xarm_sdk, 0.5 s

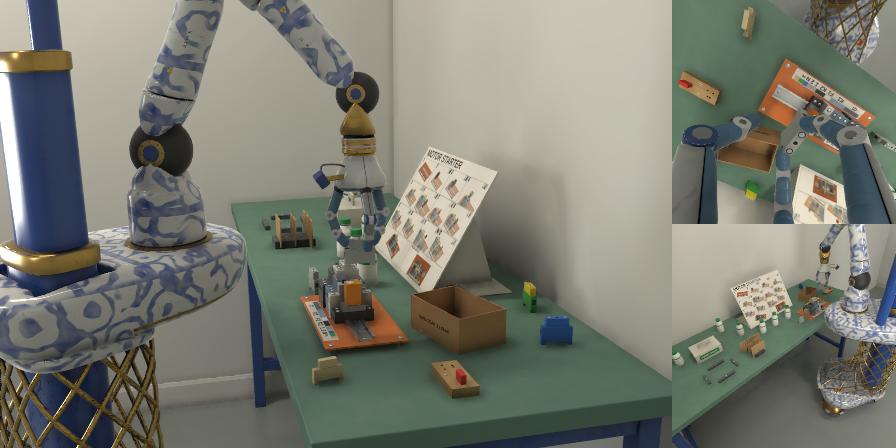R 255 -306 190, -3 -4 -100, 56 83 -5, 49, tips 0 -39 147, 26 14 147, -25 13 147. Base. Camera -656 -1120 516, 70 67 -24, 69 -72 -2
arm.set_servo_cartesian([254.6, -306.5, 190.5, -176.9, -0.1, 146.0])
arm.set_gripper_position(291)
arm.move_thumb(0.0, -39.4, 146.7)
arm.move_index(26.0, 13.5, 147.0)
arm.move_middle(-25.1, 13.2, 147.0)
base.move(0.0, 0.0, 0.0)

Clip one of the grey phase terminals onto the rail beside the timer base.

arm.set_servo_cartesian([254.8, -309.0, 132.7, -176.9, -0.1, 146.0])
arm.set_gripper_position(201)
arm.move_thumb(0.0, -38.9, 146.6)
arm.move_index(14.9, 12.4, 143.6)
arm.move_middle(-13.9, 12.4, 143.6)
base.move(0.1, 0.1, 0.0)
